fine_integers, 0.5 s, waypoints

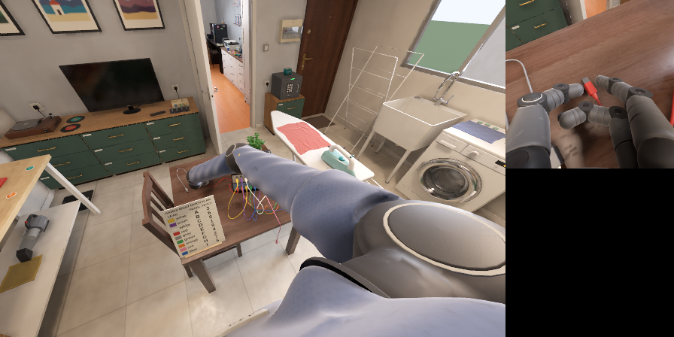R 1096 -236 767, 68 -36 -64, -59 -79 -18, 0, tips 0 -22 169, 15 18 178, -15 -25 119. Base. Camera 130 -49 1739, 61 -39 -69, -54 -84 0
109600,-23568,76684,25749,-9833,12785,0,0,-2219,16878,1517,1840,17844,-1517,-2526,11883,0,0,0

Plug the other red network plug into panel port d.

109708,-23400,76084,25804,-9800,12766,0,0,-2210,16879,1517,1891,17752,-1517,-2531,11864,-3,12,0
